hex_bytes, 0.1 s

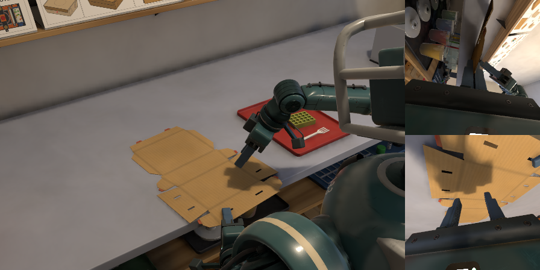R 105 722 1007, -45 89 11, -34 -5 -94, 47. L 59 785 863, -9 -1 100, -1 -100 -1, 1. Base. Camera 789, 0 55 84, 100 0 0

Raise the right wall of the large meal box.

8637907C17358056E1BDD80080F803800800800FF2800800800
